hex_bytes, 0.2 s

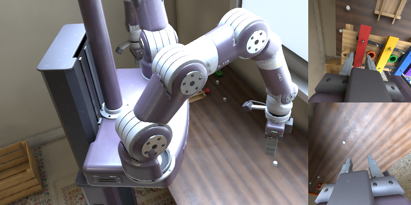R 292 819 703, 0 100 0, -35 0 -94, 48. L -148 857 1242, 0 100 0, 38 0 -92, 38. Base. Camera 1743, -7 65 76, 100 10 0

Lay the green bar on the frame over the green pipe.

8008008008008008007DA8B480272B8758226F698D800800800
